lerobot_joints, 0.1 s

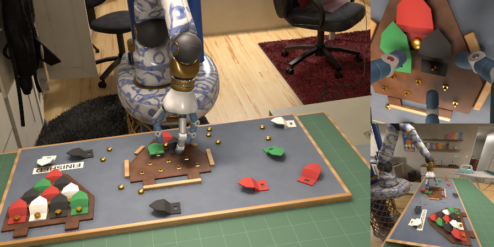R joints -8 21 2 121 -22 37 -36, 457 18 50, 9 -20 -98, 44 89 -14, 64, tips 0 -44 147, 33 20 146, -32 19 146. Torso joints 528. Base. Camera 1541 -43 707, -87 7 -49, 12 99 -8
{"j1.pos": -8.3, "j2.pos": 21.0, "j3.pos": 2.2, "j4.pos": 121.5, "j5.pos": -22.0, "j6.pos": 36.5, "j7.pos": -36.4, "grip.pos": 45, "thumb_x.pos": 0.0, "thumb_y.pos": -43.6, "thumb_z.pos": 147.0, "index_x.pos": 33.1, "index_y.pos": 20.0, "index_z.pos": 146.4, "middle_x.pos": -32.2, "middle_y.pos": 18.8, "middle_z.pos": 145.8, "t1.pos": 528.2, "forward.pos": 0.0, "left.pos": 0.0, "turn_left.pos": 0.0}

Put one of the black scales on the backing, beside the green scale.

{"j1.pos": -1.8, "j2.pos": 20.0, "j3.pos": 4.8, "j4.pos": 119.0, "j5.pos": -14.9, "j6.pos": 39.3, "j7.pos": -45.1, "grip.pos": 44, "thumb_x.pos": 0.0, "thumb_y.pos": -39.9, "thumb_z.pos": 146.9, "index_x.pos": 33.5, "index_y.pos": 20.1, "index_z.pos": 146.3, "middle_x.pos": -33.2, "middle_y.pos": 19.8, "middle_z.pos": 146.8, "t1.pos": 528.3, "forward.pos": -0.1, "left.pos": 0.0, "turn_left.pos": 0.0}
